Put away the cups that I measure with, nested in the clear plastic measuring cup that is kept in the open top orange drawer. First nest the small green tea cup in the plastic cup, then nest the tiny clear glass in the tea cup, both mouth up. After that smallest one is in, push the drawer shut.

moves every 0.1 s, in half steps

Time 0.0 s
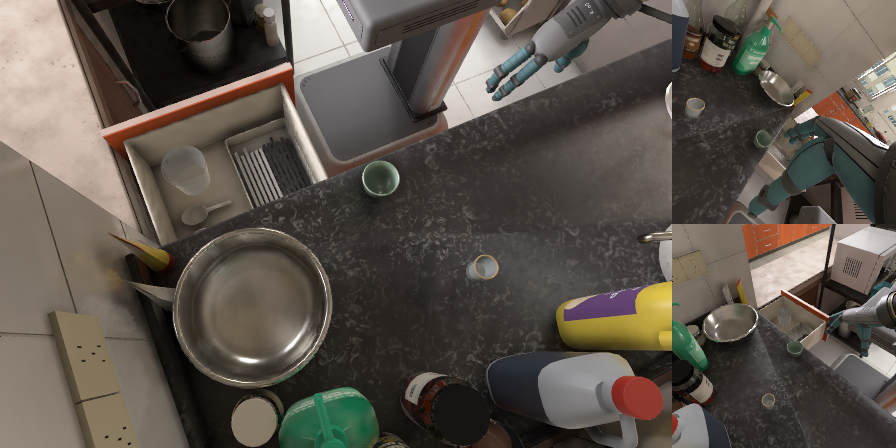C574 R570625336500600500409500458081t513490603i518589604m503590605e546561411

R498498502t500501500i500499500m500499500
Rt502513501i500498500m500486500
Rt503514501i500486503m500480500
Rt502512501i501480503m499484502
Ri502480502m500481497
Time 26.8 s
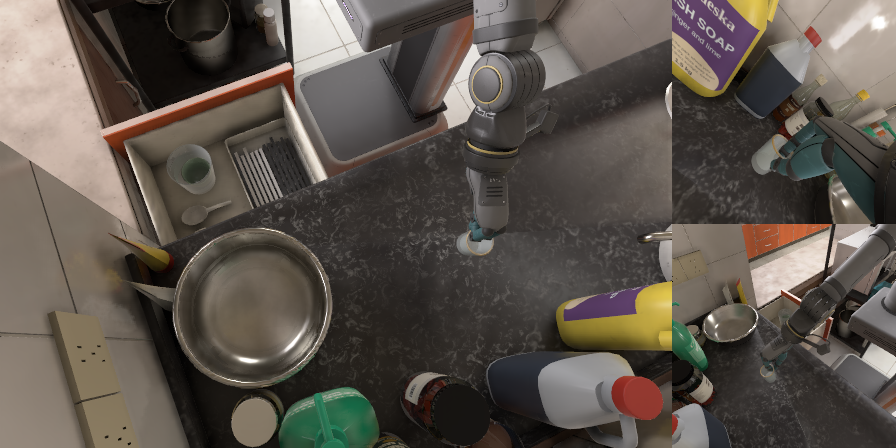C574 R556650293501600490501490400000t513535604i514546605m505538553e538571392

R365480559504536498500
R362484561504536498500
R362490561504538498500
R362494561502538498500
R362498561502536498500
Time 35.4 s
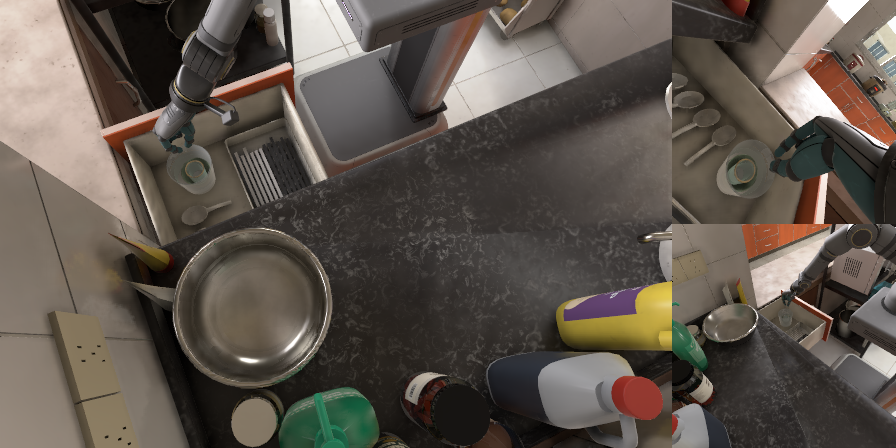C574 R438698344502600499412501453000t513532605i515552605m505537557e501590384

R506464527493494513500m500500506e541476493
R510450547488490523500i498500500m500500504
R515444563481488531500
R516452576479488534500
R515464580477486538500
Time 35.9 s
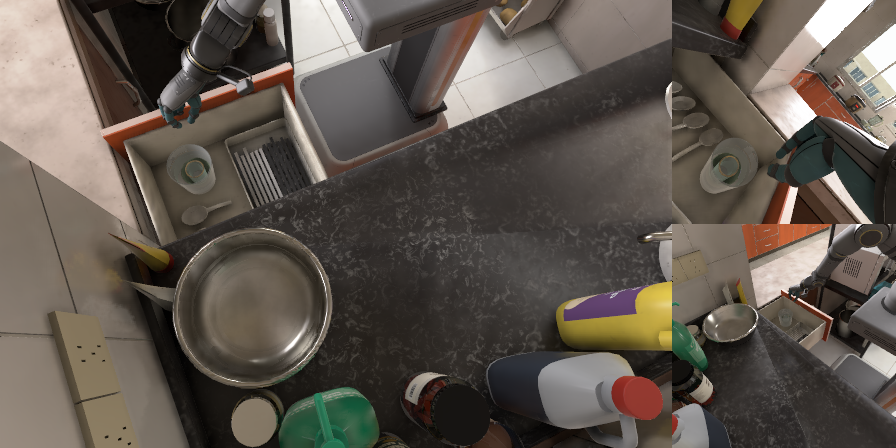C574 R439691352489599490415485449004t512527604i513552605m506537562e511586383

R515478584477486540500
R515490590477484540500
R514496595479482536500
R513498603483476531500e472562480
R515500612488468521500e449566488
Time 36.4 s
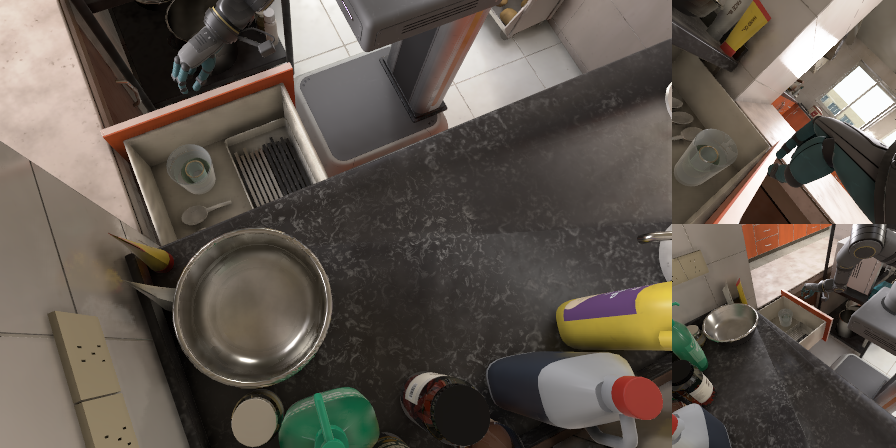C574 R442688370466590472430456443004t512527604i513552606m506537562e514592378

R516506616493460511500e428576496
R517522610496454504500e411590505
R514546595498452500500e407608512
R510578569498452498500e410626523
R508602545500454498500
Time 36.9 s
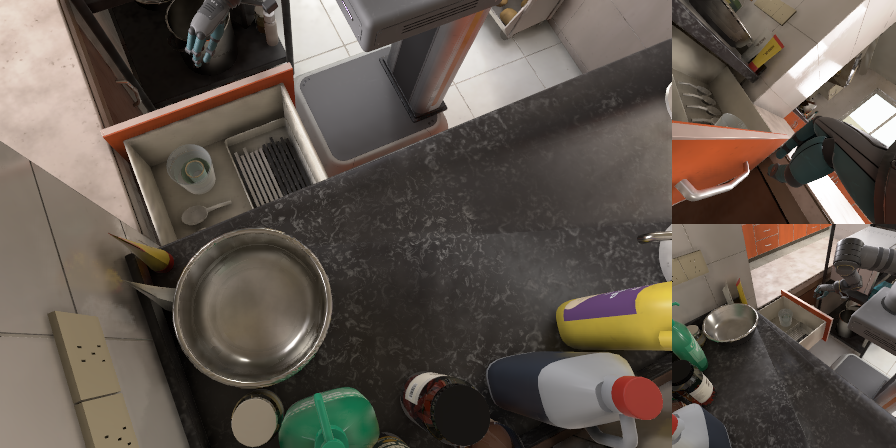C574 R444695388473588461451453426004t512527604i513552606m506537562e499610379

R506606519500460498500
R508598499500466498500
R512572481
R514548471
R512526475
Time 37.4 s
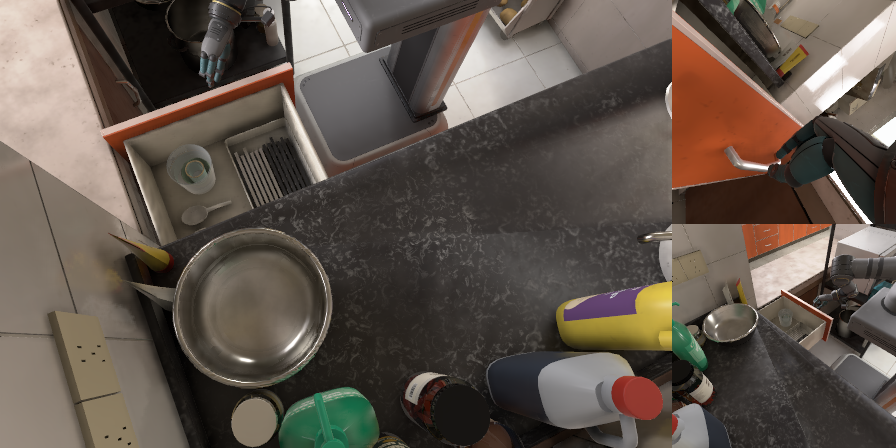C574 R446711386481588457465453419004t512527604i513552606m506537562e491627383

R507512485500498500500
hold
hold
hold
hold
R505500486e513502493
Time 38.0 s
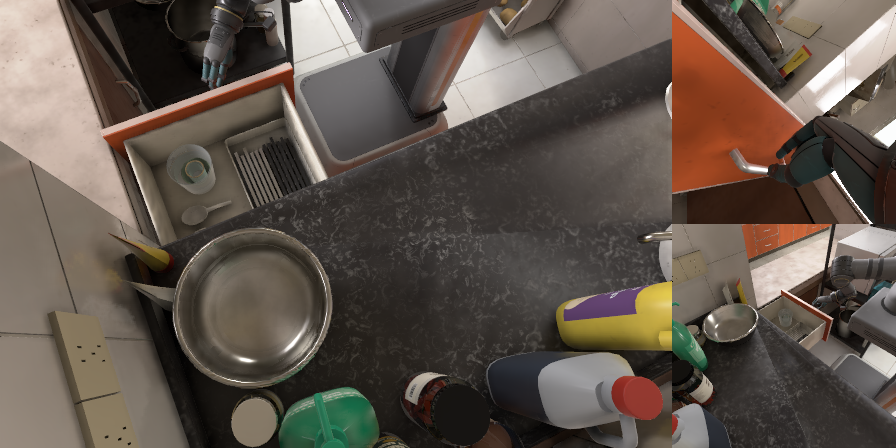C574 R447712385481588457465453419004t512527604i513552606m506537562e492627382

R510500473
R517500461
R520500457
R520500457498500500500
R520500453496498500500
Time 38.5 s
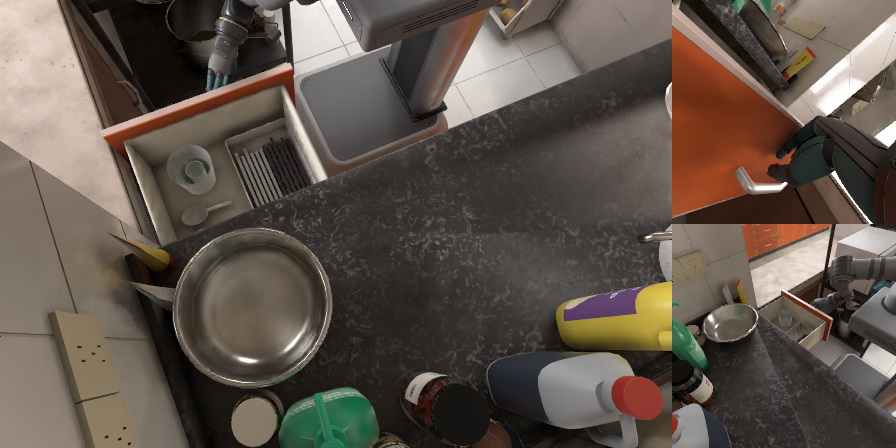C574 R450712378481588457465453419004t512527604i513551605m506537562e496625380

R525502446494494500500
R529502436494492501500
R534502425492490503500e534494483
R539500415490490503500
R544500407490490503500i500502500
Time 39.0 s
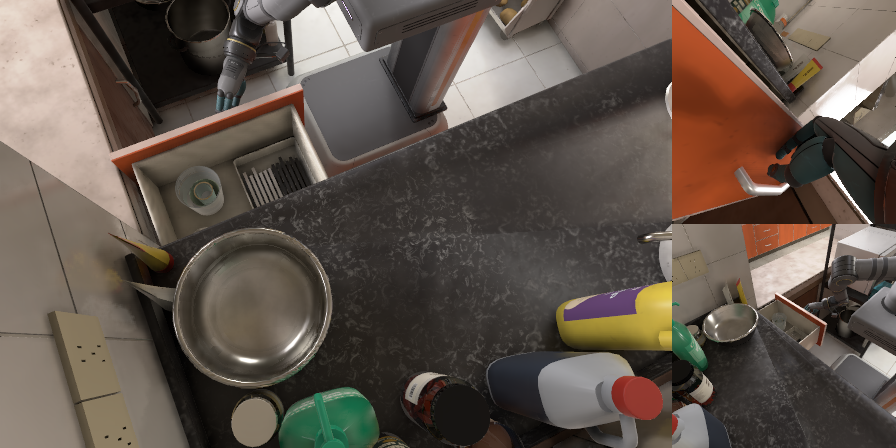C574 R456712365482586452470448420004t512527604i513550605m506537562e501623377

R546500403488488503500
R546500400488488503500
R546498400488488503500
R547498398488488503500e535494487
R548498400488488505500i499503501e533500489
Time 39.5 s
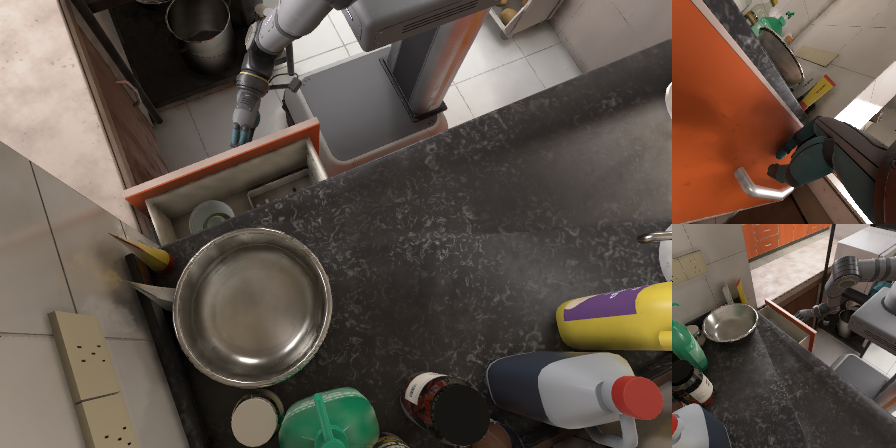C574 R465712346484581444477442422003t512527604i513550605m506537562e507621375

R546500400488488505500e535504489
R546500401488488505500i499504501
R544500405488488503500
R544500409488488503500
R539498417490490503500
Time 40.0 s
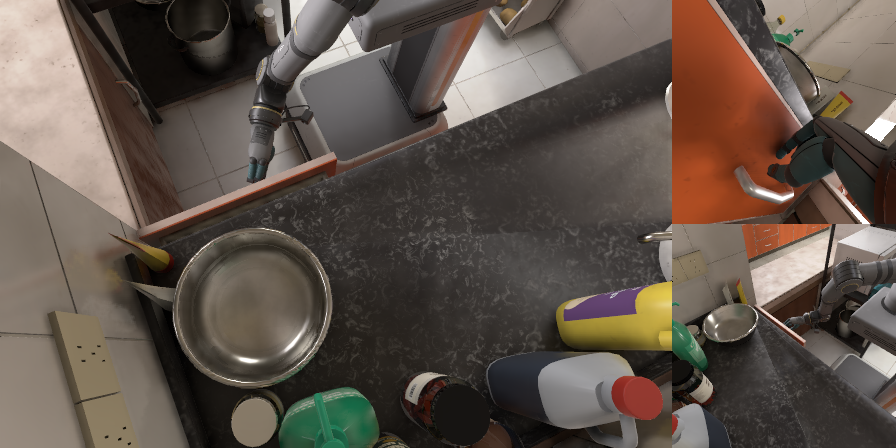C574 R473713328487576437484435425004t512527604i513551605m506537562e512622373

R536498425492490503500i499504501
R532498432
R527498440
R522498448
R520498455e514502497
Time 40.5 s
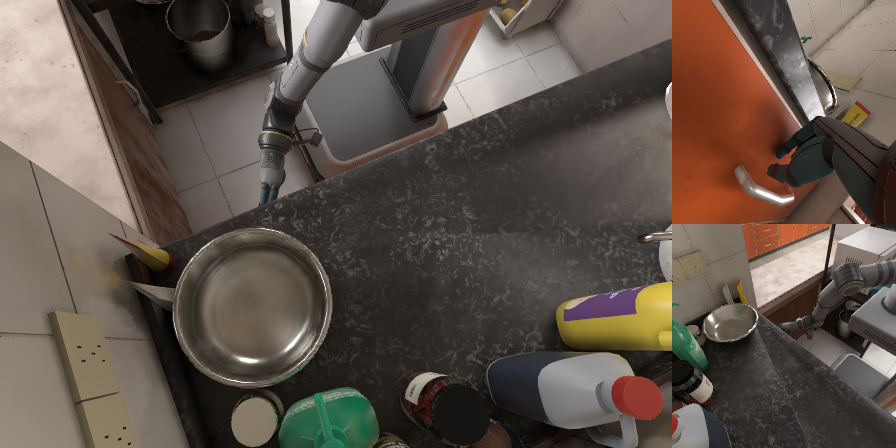C574 R479713316488574434487433427004t512527604i513551606m506537562e514623372

R517498465e514500497
R512498473e516500497
R507500485i500500499e508500499
R503498492i500498499e506504499
hold
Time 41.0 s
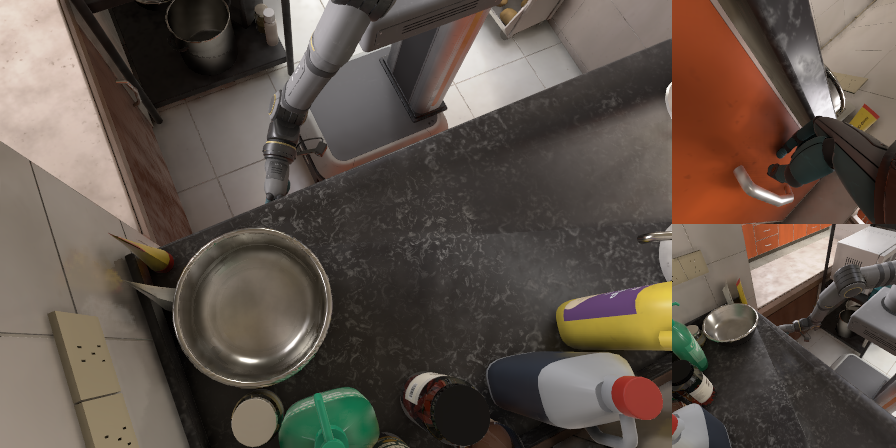C574 R481712311488574434487433427004t513527604i513552605m506537562e517624372

Ri500499500
hold
hold
R491492517502502498500t500494500i499507500
R483484535506504499500t500488500i500515500
R471472560510506497500t500483500i500519500
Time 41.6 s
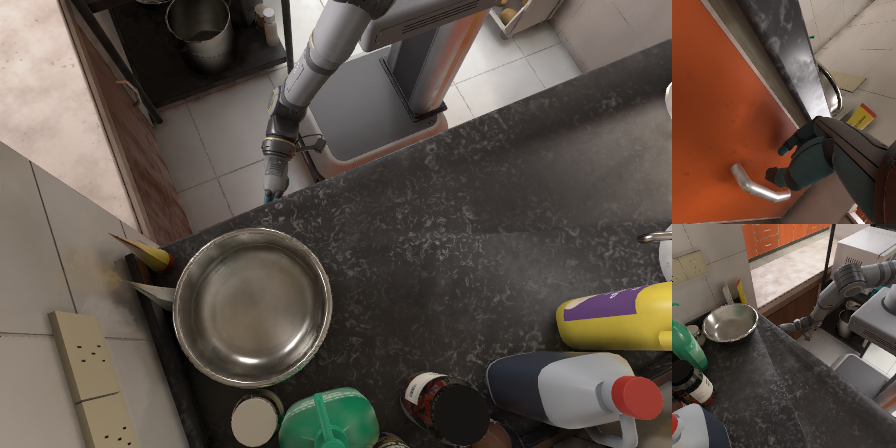C574 R480711314488575435486434426016t512520605i513560605m506537562e517623372

R461464579512506497500t500482500i500518500
R456458593514508495500t500481500i500516500
R454456599514508495500t500482500i500516500
R456458595514508495500t500483498i500514498
R461460587514508497500i500509498e493454507
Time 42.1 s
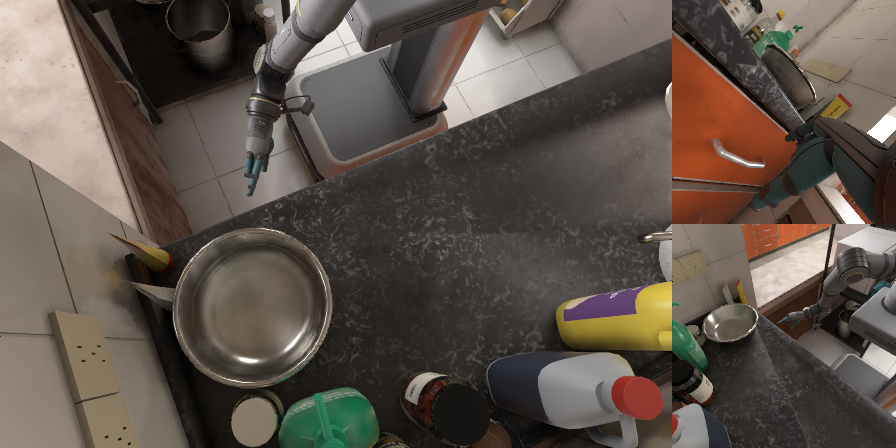C574 R472704331487581443481442421056t512493604i513586605m506537562e514612373

R466466571512506497500
R473474558510506497500
R481484539
R490490521
hold
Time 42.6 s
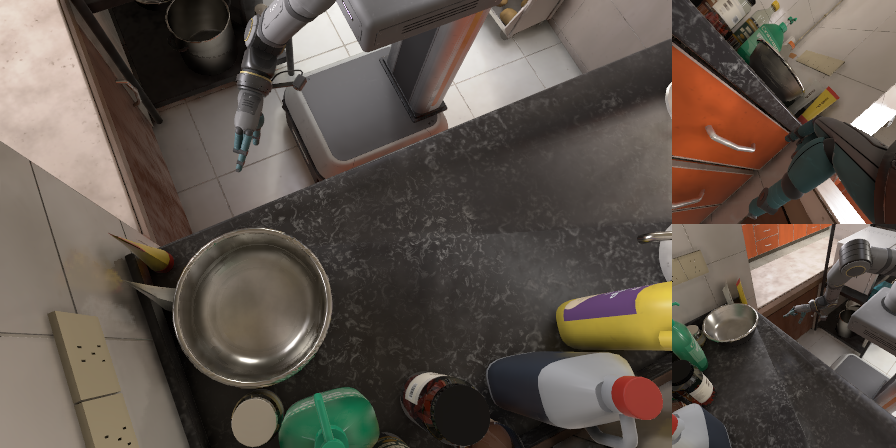C574 R468700340486585448478447418059t512489603i513586605m506537562e513606374

hold
hold
hold
hold
hold
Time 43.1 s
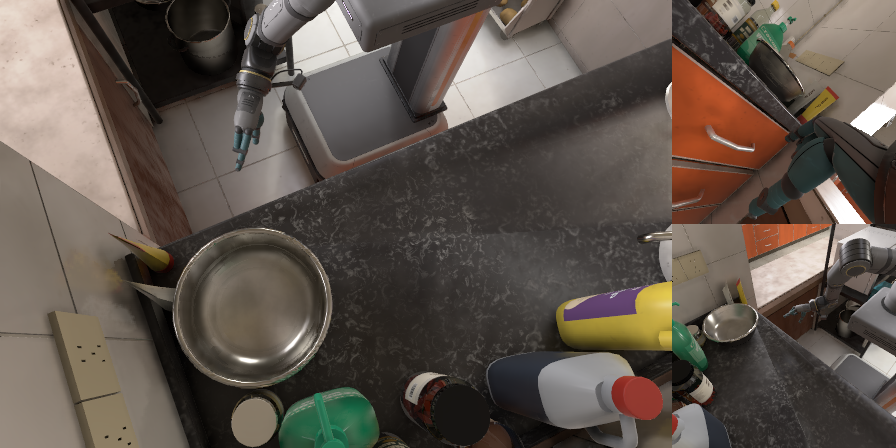C574 R468700341486585448477447418060t512489603i513586605m506537562e513606374

hold
hold
hold
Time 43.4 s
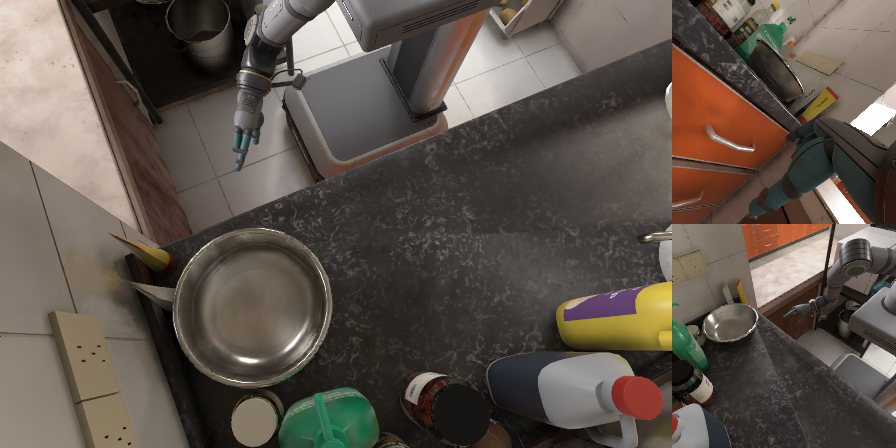C574 R468700341486585448477447418060t512489603i513586605m506537562e513606374

hold
hold
hold
hold
hold
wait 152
done
